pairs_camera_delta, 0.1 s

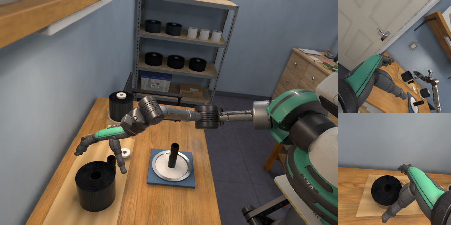R -202 150 635, -27 95 15, -93 -30 22, 96, tips 15 -30 112, 21 123 113, 4 124 114, -13 125 110, -29 120 89. L 196 313 248, -49 -45 75, 87 -26 41, 96, tips 15 12 123, 21 -106 124, 4 -106 125, -13 -107 122, -28 -104 102. Base. Camera 639, 12 -82 -56

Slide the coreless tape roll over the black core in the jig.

R: position x=-2 y=+5 z=-1 thumb thumb_x=+0 thumb_y=+1 thumb_z=+0 index index_x=+0 index_y=-3 index_z=+2 middle middle_x=+0 middle_y=-1 middle_z=+1 ring ring_x=+0 ring_y=-2 ring_z=+2 little little_x=+1 little_y=-1 little_z=+2 | L: position x=+0 y=+0 z=+0 | base forward=+0 left=+0 turn_left=+0.0
